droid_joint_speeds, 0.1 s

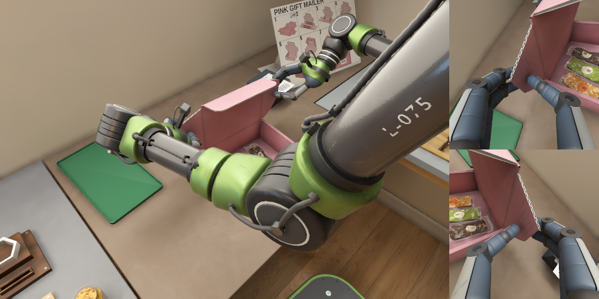R joints 10 8 78 47 -100 -7, 571 -127 171, 56 60 -57, 83 -44 35, 15, tips 0 -16 146, 12 15 147, -12 18 146. L joints 18 11 75 45 -106 -14, 572 192 170, 56 -60 -57, -83 -44 -35, 11, tips 0 14 146, 12 -16 147, -12 -13 147. Torso joints 828. Base. Camera 69 459 692, 55 -43 -72, -61 -79 1

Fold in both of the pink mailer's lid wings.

[-0.01, -0.01, 0.01, 0.00, 0.00, 0.01, 0.95, 0.000, 0.015, 0.000, 0.000, -0.016, 0.000, 0.000, -0.011, 0.000, 0.00, 0.00, 0.00, 0.00, 0.00, 0.00, 0.99, 0.000, -0.017, 0.000, 0.000, 0.017, 0.000, 0.000, 0.017, 0.000, 0.000, 0.000, 0.000, 0.00]
